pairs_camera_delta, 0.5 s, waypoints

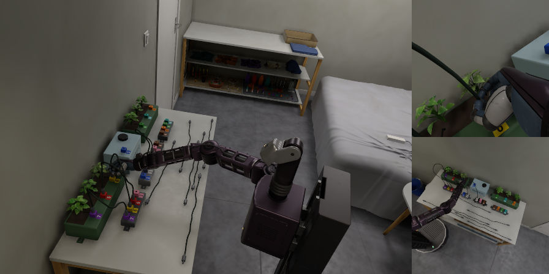R -427 162 1367, -70 60 -38, -69 -44 58, 0, tips 15 28 89, 16 41 90, 5 38 53, -9 35 48, -18 35 43. Base. Camera 1075, 12 -82 -57

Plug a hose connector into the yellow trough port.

position x=-1 y=+3 z=+4 rotation rx=+0.0 ry=+0.5 rz=-0.5 grip=+1 thumb thumb_x=+2 thumb_y=+17 thumb_z=-9 index index_x=+4 index_y=-16 index_z=-12 ring ring_x=+0 ring_y=+0 ring_z=-1 little little_x=+0 little_y=+0 little_z=+0 | base forward=+0 left=+0 turn_left=+0.0
